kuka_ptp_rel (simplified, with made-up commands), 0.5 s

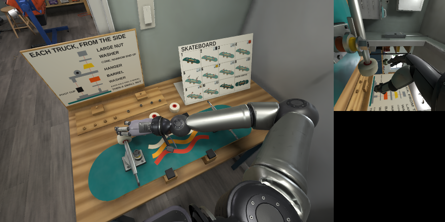R joints 89 71 67 132 -39 7 -105, 441 -29 156, 68 34 -64, -3 89 45, 68, tips 13 -1 104, 20 80 106, 5 79 105, -8 34 56. Torso joints 789. Base. Head -25 52. Camera 118 -34 635, 56 -26 -79, -42 -91 0

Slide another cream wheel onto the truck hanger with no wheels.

PTP_REL {A1 19.35, A2 -10.56, A3 -9.66, A4 -19.28, A5 -0.27, A6 -39.30, A7 -0.38}
GRIP(68.8)
